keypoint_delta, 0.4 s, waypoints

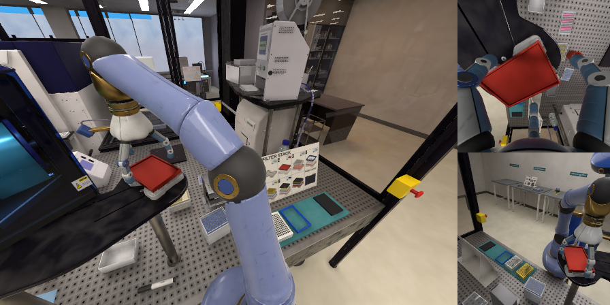R -245 270 352, -6 100 5, 6 -4 100, 127, tips 0 -72 146, 62 36 146, -62 36 147. Base. Camera 764, 0 57 82, 100 0 0

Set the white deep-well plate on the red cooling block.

R550460493448506543474472528t500501500i499499500m500499500 B500500500
